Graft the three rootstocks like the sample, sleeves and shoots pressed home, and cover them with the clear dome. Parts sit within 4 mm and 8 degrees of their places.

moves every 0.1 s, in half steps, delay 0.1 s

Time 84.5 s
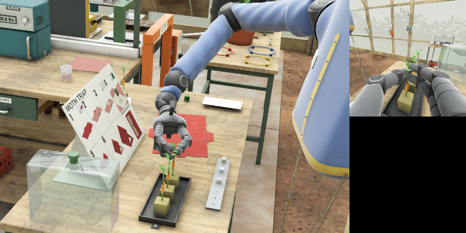C525 R515686589513517402401500487000t500489677i515511678m485510678e569618751

R502506496
hold
hold
hold
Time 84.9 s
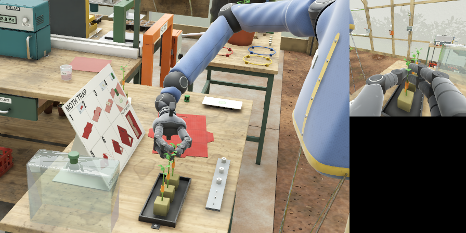C525 R514687589513517402401500487000t500489677i515511678m485510678e569618751

R502500496t500502499i500499500m500498499
Rt500501500i500500501m500500501
R502498496t500499500i500502500m500502500
Rt500497500i500503500m500503500
Rt500496499i500504499m500504499
Rt500491500i500508500m500508500
R504498497t500487500i500512500m500512500
Rt500490500i500509500
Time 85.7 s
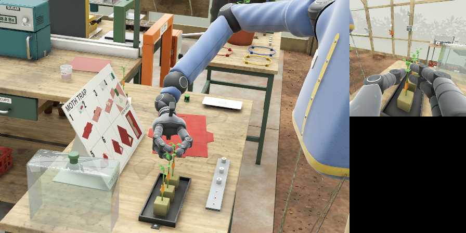C525 R514687589513517402401500487008t500484676i515515678m485515678e569618751

R501498503i500506500
R496496512
R487496529
R480494544e514482512
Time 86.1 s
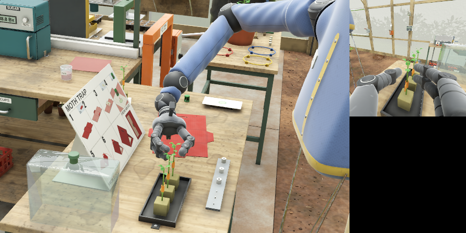C525 R514687590513517402401500487028t500474677i515524678m485524678e569618751

R476484553e519474516
R476470551t500496500i500505500m500504500e520470517
R485446535t500487500i500513500m500513500
R492420516t500485500i500515500m500515500
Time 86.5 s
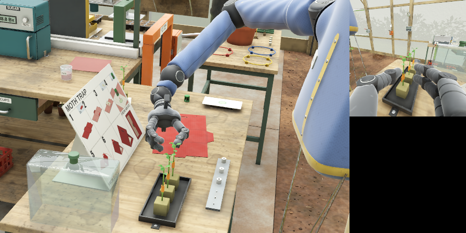C525 R509684601513517402401500487029t500473677i515525678m485525678e573613755

R494400499504500500500
R490392488509500500500e508454511
R484388478517500502500e491444504
R477396470525498504500e475442496
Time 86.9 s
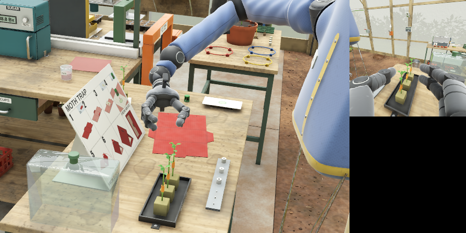C525 R507665602513520403401501487058t500459677i515539678m485539678e577605758

R472418466529498504500e455444486
R469442464531500505500
R470466462533500506500
R470482462533500506500
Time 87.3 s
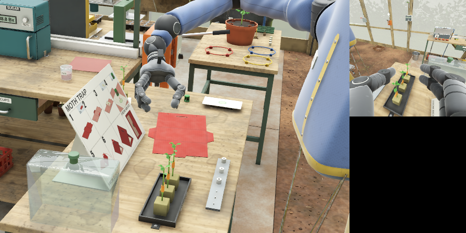C525 R500648596512542410401501487059t500459677i515540678m485540678e564591753

R470490462533500506500
R468492461534500504500
R471494460534500504500
R471494460533498506500
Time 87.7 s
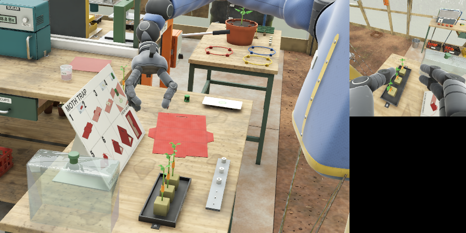C525 R494647590511560421401501487059t500459677i515540678m485540678e552584746

R471494460535494506500e415432425
R470494462535488506500e413428415
R468494461534474508500
R468494461533460510500e406436385
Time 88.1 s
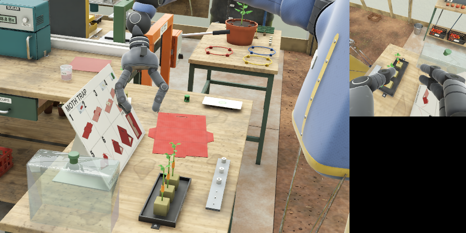C525 R487647583511577437402500483059t500459677i515540678m485540678e534571731

R471496460530448511500e410426372
R472496461529442513500e418418360
R471494460529438517500e429408352
R472494459528434521500e443408348
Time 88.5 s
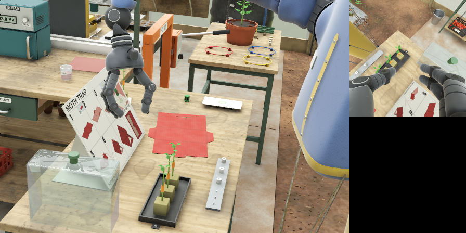C525 R481647576522589460413500451059t500459677i515540678m485540678e516556705

R472496459525432526500e458412353
R473496460522432527500e471418362
R472496461519432530500
R473498464516432530500
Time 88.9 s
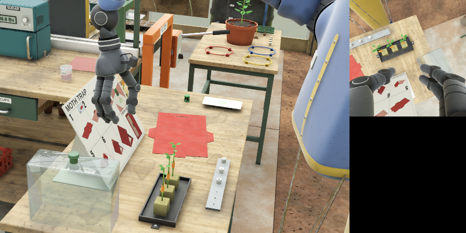C525 R473647568518598490450500413059t500458677i515540678m485540678e506534670

R473498464511432528500
R472498463504432522500e501462436
R472498463500432513500e502472447
R471498465501434507500e499482453
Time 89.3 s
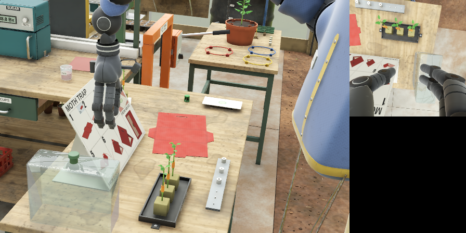C525 R467647562504600500492500400059t500459677i515540678m485540678e506527658

R471498465500434504500e498488452
R469498464499434502500e492502458
R469498464499432502500e492504458
R471498465499432502500
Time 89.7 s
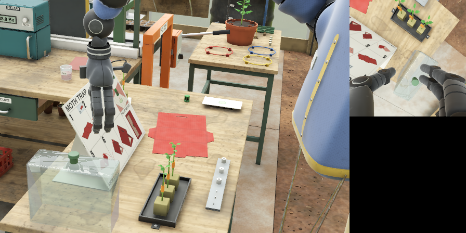C525 R459647554501600500544500410059t500458677i515540678m485540678e506524645

R471498465499432502500
R471496465499434502500
R471496465502434501500
R470498467501434503500e504486439
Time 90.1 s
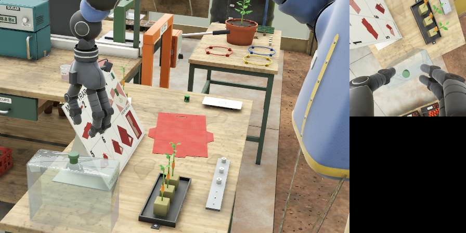C525 R454647548501600500578499437059t500458677i515540678m485540678e506522638

R474498467499440502500e506488445
R478496473499450502500
R486496484499466502500
R494496490499480502500
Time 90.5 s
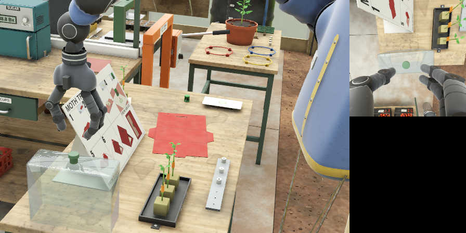C525 R448647542500600500597500475059t500458677i515540678m485540678e507519627

R500498496
R502498496500498500500
hold
hold
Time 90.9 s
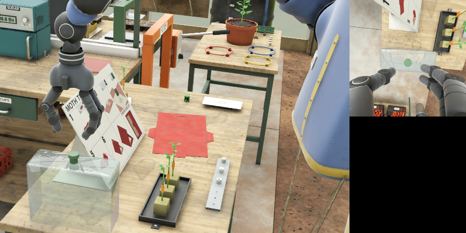C525 R446647541500600500599500484059t500458677i515540678m485540678e507518625

R501504498t500505500i500495500m500495500
R501512498
R502528501t500505500m500495500
R502542501t500502500i500499500m500498500
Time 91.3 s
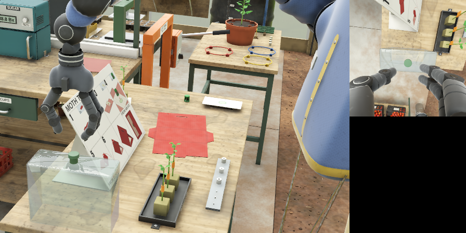C525 R446649541500600500599500484052t500462677i515536678m485537678e506520625

R500552500t500505499i500496499m500496499
R500550500t500502500i500499500m500498500
R503542499t500505499i500496499m500496499
R503534499t500499500i500500501m500501500e488524492
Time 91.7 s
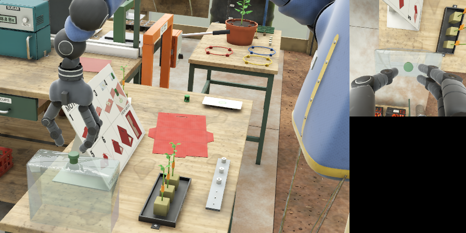C525 R446658541500600500599500484046t500466676i515534677m485534678e504526625

R503532499m500501500
R503528499
R504522497
R502512496
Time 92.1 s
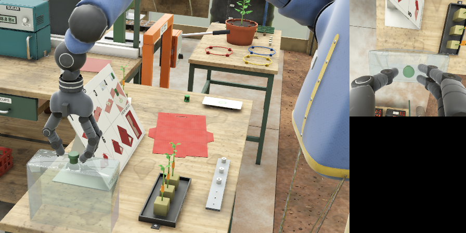C525 R446666542500600500599500484046t500465676i515534678m485534678e502530625

hold
hold
Rt500503501i500495500m500497501
Rt500504501i500494500m500496501
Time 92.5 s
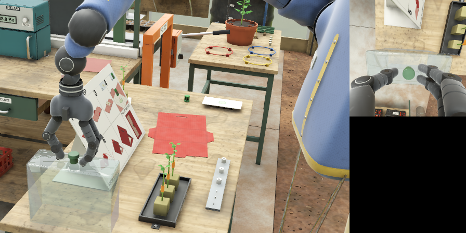C525 R446668542500600500599500484046t500465676i515534678m485534678e501531624

Rt500504500m500495500
Rt500505500i500494500m500494500
Rt500506500i500494500m500494500
Ri500494500m500495500
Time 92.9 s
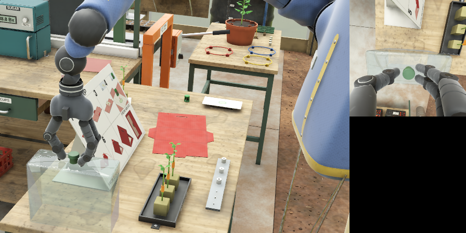C525 R446668542500600500599500484035t500470677i515527678m485528678e501531624

Rt500505500i500494500m500494500
Rt500506500i500494500m500494500
Ri500494500m500494500
Rt500501500i500499500m500494500
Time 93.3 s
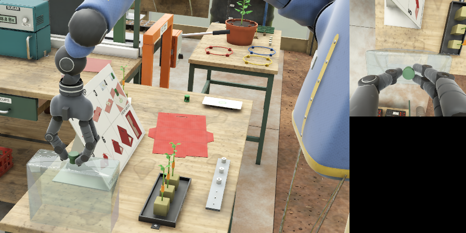C525 R446668542500600500599500484022t500476677i515521679m485522678e501531624

Ri500500499m500494499
Rt500504499i500496499m500498499
Rt500509497i500493498m500497498
Rt500510497i500492498m500496498
hold
R503494499
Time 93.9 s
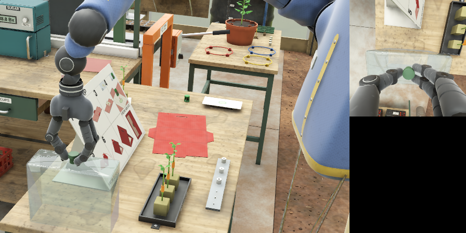C525 R446668542500600500599500484019t500478677i515520679m485519678e501531624

R503488499m500495498
R502476496
R502464496
R502456496
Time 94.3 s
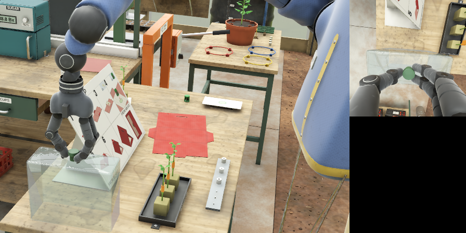C525 R446665541500600500599500484019t500478677i515520679m485519678e502530625

R503458499i500492497m500495498
R503470499t500510497m500494498
R503484499t500511496i500491497m500493498
R501492498
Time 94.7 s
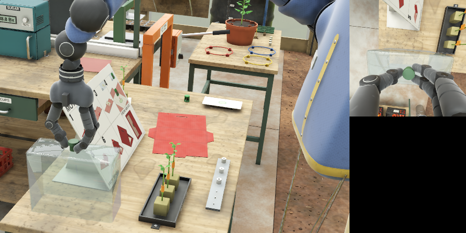C525 R446658542500600500599500484018t500478677i515519678m485519678e504526626

Rt500510496
hold
hold
R504492497
R504482497
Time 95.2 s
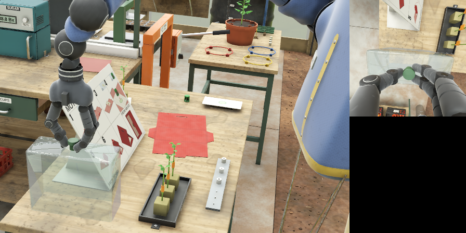C525 R446658542500600500599500484018t500479676i515519678m485519678e504525625

R504460497e510480494
R503436499e519464494
R507410499500496500500
R516398504500492500500
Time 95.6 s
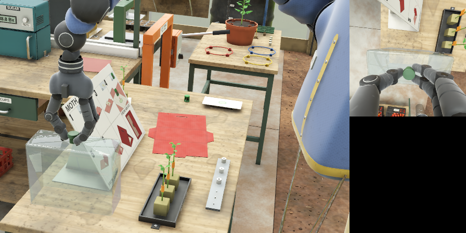C525 R446650542500600500599500484018t500479676i515519678m485519678e507520626

R529390508500482500500
R544394515502474501500
R554414518500466500500e545434523
R560434519501462498500
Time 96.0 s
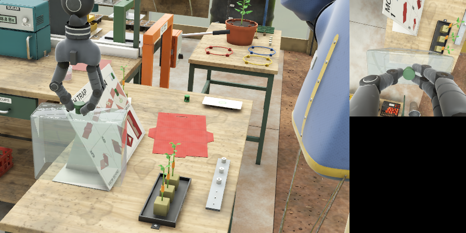C525 R451629544499600500600501496018t500479676i515519678m485519678e515506630

R562460523501460498500
R562482523500460500500
R562494523500458500500
R562498523501460498500
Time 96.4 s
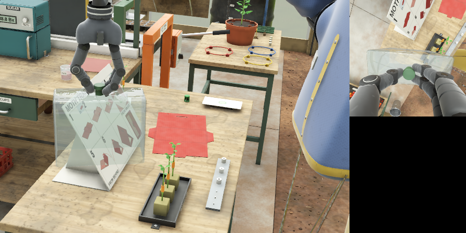C525 R465620549499600499596501527018t500479676i515519678m485519678e525494640

R565498522499460497500
R563498521498460499500e524478532
R562496523500460500500
R562496523500460500500
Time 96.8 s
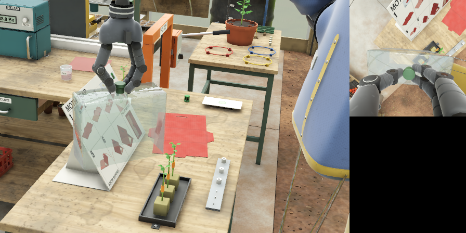C525 R476620554499600499586501551018t500479676i515519678m485519678e529490645

R562496523501460498500
R562496523501460498500
R562498523499460497500
R562498523498462499500e525484531
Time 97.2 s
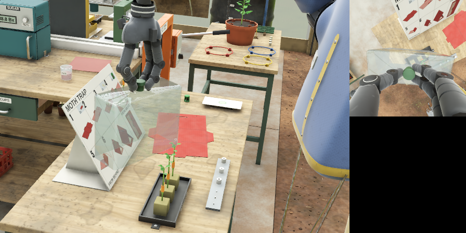C525 R489620560500600499567501574018t500479676i515519678m485519678e535485651

R562496523500460500500
R562496523501460498500
R562498520501462498500
R559500521499464497500
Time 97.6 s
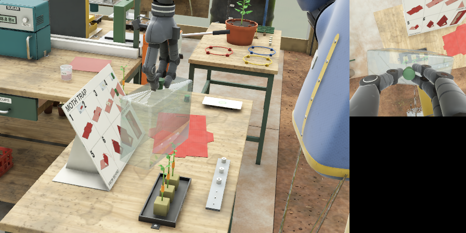C525 R502620565500600498543502590018t500479676i515519678m485519678e541481658

R549508518498468499500e513496522
R537520512500476500500e502502510
R522540505501486498500e481516497
R510556498e466528492
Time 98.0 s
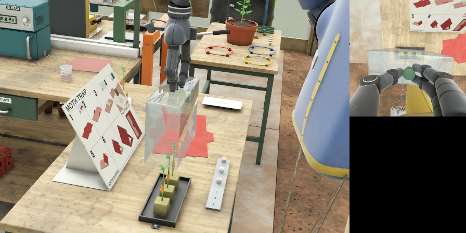C525 R512622569501600498522502598018t500479676i515519678m485519678e544480662

R504568497e456536489
R501574498500500500500e453540487
R503572499e453542487
R505572498e452544485
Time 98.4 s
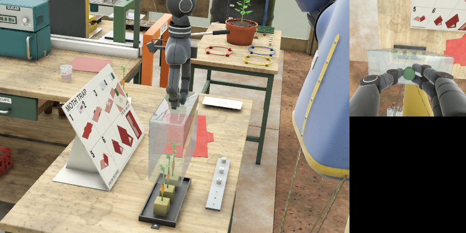C525 R512636569502600498520502598018t500479676i515519678m485519678e536486659

R505572498e453544483
R504570497e454546484
R502562496e462542487
R501548498e469534491
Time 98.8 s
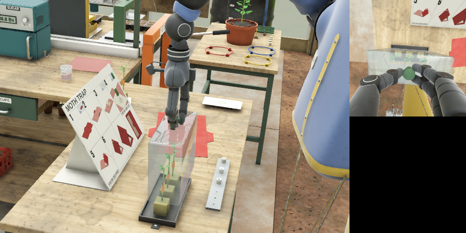C525 R513652569502600498520502598018t500479676i515519678m485519678e526495654

R503530499e479522496
R504512497
R504502497
hold
